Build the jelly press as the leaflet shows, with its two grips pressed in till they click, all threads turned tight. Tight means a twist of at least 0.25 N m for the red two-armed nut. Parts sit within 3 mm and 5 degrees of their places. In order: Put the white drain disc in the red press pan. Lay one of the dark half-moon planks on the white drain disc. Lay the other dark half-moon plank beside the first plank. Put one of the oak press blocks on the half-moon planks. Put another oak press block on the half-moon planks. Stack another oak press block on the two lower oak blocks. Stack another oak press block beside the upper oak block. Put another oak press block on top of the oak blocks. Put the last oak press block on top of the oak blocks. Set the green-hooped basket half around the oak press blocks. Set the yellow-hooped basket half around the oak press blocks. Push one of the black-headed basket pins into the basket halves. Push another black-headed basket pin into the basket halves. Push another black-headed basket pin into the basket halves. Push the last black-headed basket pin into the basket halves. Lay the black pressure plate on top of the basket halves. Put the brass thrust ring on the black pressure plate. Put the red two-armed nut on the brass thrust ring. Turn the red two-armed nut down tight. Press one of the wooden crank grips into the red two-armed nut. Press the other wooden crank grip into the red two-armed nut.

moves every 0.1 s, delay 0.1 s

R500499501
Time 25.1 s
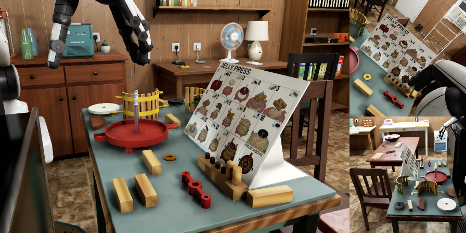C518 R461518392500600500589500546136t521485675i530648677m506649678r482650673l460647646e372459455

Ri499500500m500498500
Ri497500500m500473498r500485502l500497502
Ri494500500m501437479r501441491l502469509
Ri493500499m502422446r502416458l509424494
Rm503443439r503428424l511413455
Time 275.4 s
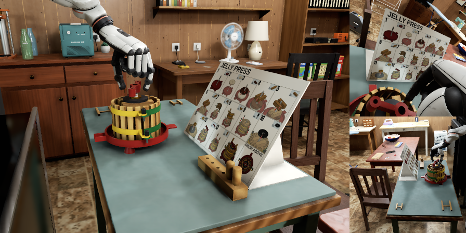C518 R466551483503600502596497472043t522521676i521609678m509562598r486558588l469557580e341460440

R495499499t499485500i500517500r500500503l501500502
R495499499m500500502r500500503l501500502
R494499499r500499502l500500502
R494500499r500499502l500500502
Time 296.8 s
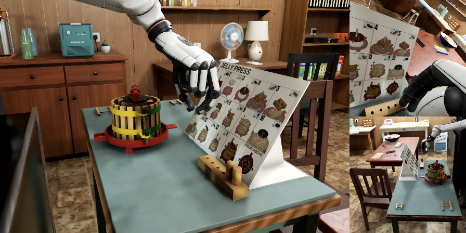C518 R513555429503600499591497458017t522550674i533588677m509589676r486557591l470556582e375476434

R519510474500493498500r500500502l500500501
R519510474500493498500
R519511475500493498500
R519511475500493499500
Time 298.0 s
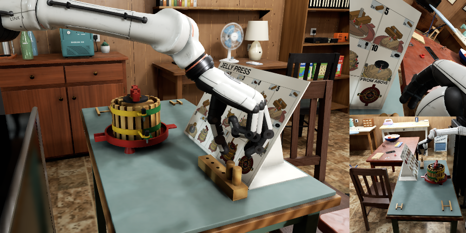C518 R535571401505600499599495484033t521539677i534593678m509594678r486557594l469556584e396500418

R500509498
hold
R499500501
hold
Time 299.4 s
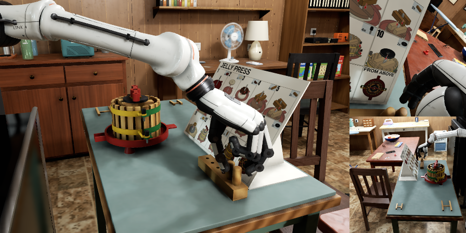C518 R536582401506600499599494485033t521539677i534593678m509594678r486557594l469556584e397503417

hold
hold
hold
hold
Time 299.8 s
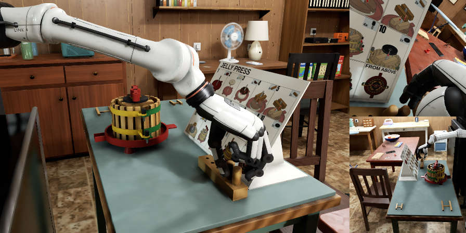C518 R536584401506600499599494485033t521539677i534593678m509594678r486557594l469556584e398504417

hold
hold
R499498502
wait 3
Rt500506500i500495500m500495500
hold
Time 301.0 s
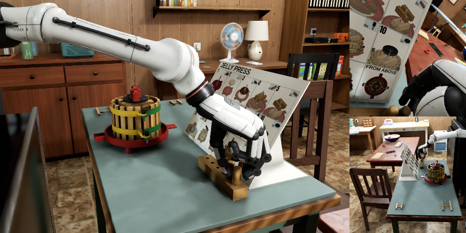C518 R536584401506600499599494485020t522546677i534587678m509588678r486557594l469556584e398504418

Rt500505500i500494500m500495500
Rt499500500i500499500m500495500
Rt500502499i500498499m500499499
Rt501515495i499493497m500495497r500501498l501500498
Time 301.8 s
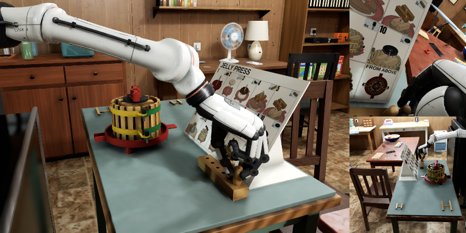C518 R536584401506600499599494485009t521551676i535582678m508581677r486557591l470557581e398504418

Rt503525491i496486495r500500496l500501497
Rr499501496l500500497
Rt503526491r499501496l500500497
R499494500t503527490i497485494m500489495r500501496l500501497
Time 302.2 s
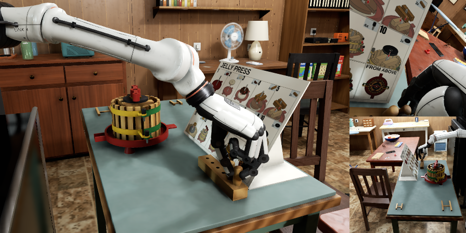C518 R536584401506600499599494485009t521551676i534582678m508581677r486557586l470558577e398504418

R499486500i497484494r500501496l500501497
R498475501t503528489l500501497
R496466503m500488495r499502498l500501498
R491459509t504530488i496483493m500487494
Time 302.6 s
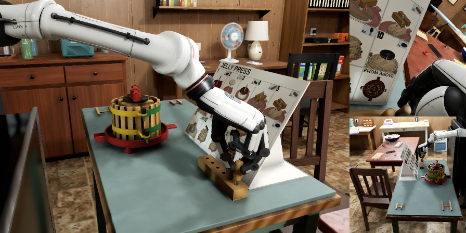C518 R536579401506600499599494485009t521551676i534582678m508581677r486558581l469559573e397502418

R483457518t504531487i496482493r499502499
R474463527500499500500m499486493r500502499
R467471534t504532487
R463478537500499501500
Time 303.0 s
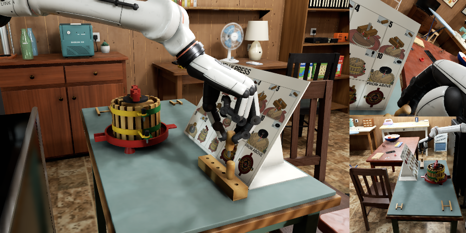C518 R529562408507600499599493486008t522552676i535582678m509581677r485560580l469560572e389490421

R462481539
R462483539500499502500
R461483540500498502500
R462482539
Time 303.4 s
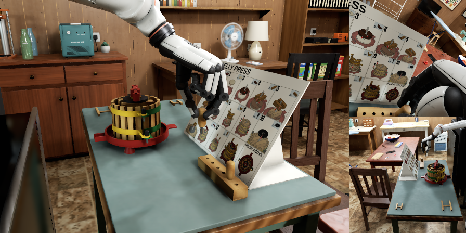C518 R514554424507600499599493487008t522552676i535582678m509581677r486561580l469560572e373475428

R462482539500499501500
R462482539500499501500
R462483538
R462482539501498502500
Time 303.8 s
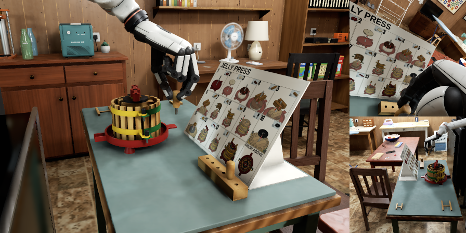C518 R497546441507600499599493488008t522552676i535582678m509581677r486561580l469560572e358465433

R462482539
R462482538
R463483538500499501500
R466484535
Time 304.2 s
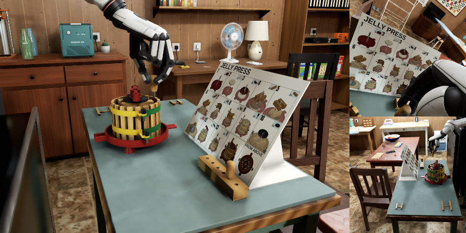C518 R481539457507600499599493490008t522552676i535582678m509581677r486561580l469560572e343460435

R471487530500499502500
R479494521
R489504512
R496508504501499501500i495481492
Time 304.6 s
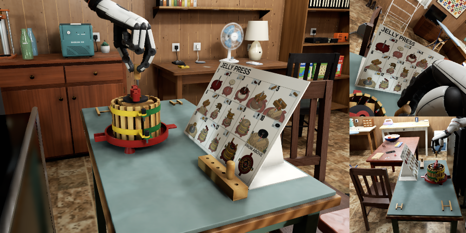C518 R469533470507600499599493491008t522552676i535582678m509581677r486561580l469560572e334458435

R499505501
hold
hold
hold
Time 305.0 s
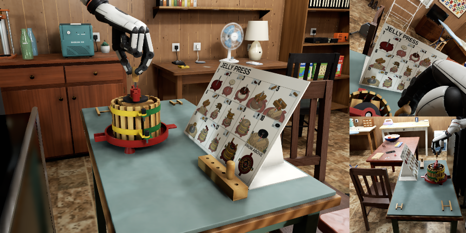C518 R468536472506600500599494492008t522552676i534582678m509581677r486561580l469560572e334458435

hold
hold
R500500499
hold
hold
R499499499
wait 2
R499501499
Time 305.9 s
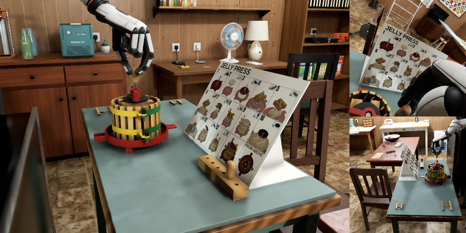C518 R468536471506600500599494492008t522552676i534582678m509581677r486561580l469560572e334458435

R499503499500500499500
R499505499
R499504499501500499500
R499504499
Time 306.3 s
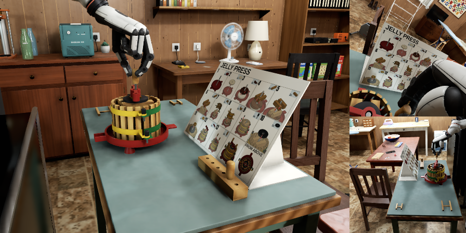C518 R468537471507600500599493492008t522552676i534582678m509581677r486561580l469560572e334458435

R499504499501500499500
R499504499
R499504499
R499504499
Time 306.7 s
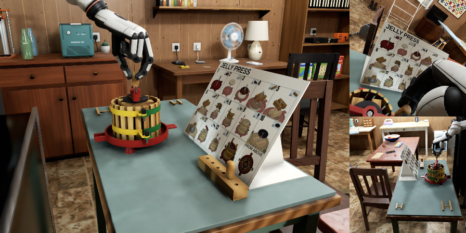C518 R468539471507600501599493492008t522552676i534582678m509581677r486561580l469560572e334458434

R499504500
R499504500
R499504499
R499504499
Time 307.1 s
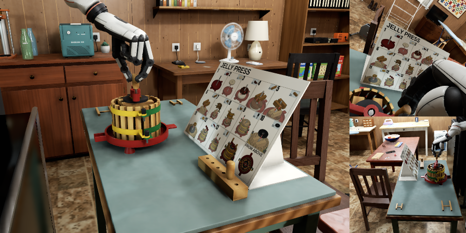C518 R468541471508600501599493492008t522552676i534582678m509581677r486561580l469560572e334458434

R500504499
R500504500
R499504500
hold
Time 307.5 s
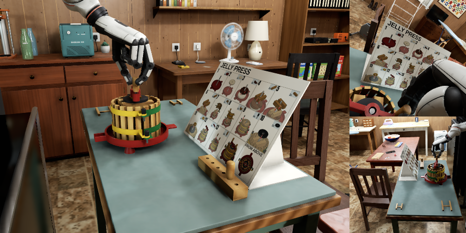C518 R468544471507600501599493492008t522552676i534582678m509581677r486561580l469560572e334458435

hold
hold
R500501499
R500503499
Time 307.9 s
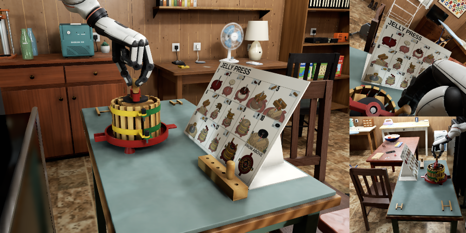C518 R468544471508600501599493492008t522552676i534582678m509581677r486561580l469560572e334458435

R499505499
R499507499t504531487i496480492m499487494
R500509499
R500511499
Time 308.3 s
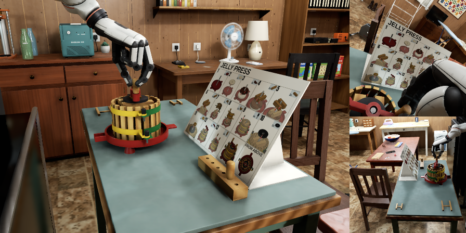C518 R468545471508600501599492492008t521552676i533582678m508581677r486561580l469560572e335458435

R499512499
Rt504532487i497483493m500486493
hold
hold
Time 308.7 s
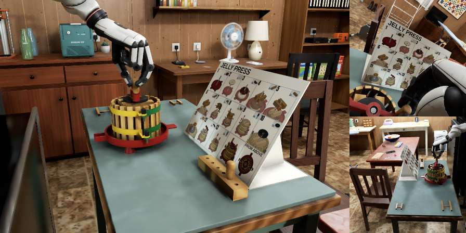C518 R468545471509600501599491492008t521552676i534582678m508580676r486561580l469560572e335458435

R499508499
R499504499
R500501499
R500499499
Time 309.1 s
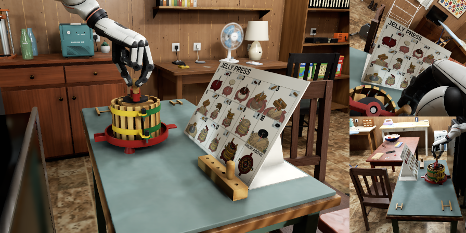C518 R468545471508600501599492492008t521552676i534582678m508580677r486561580l469560572e335458435

R499498499
R499497499
hold
hold
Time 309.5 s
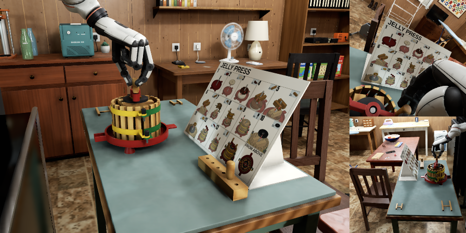C518 R468544471508600501599493492008t521552676i534582678m508581677r486561580l469560572e334458435

hold
R500502500
R500504500
R499505500
R499507499
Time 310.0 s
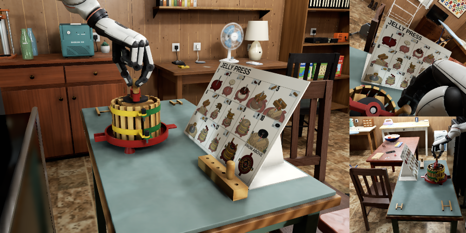C518 R468545471508600501599492492008t521552676i534582678m508580677r486561580l469560572e335458435

R499512499
R499516499
R499517499
R500517499499501501500
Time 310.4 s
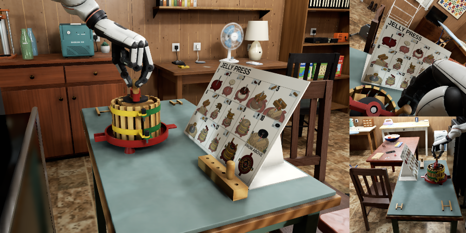C518 R468545471509600501599491492008t521552676i534582678m508580676r486561580l469560572e335458435

hold
R500515499
R500510499
R500503499
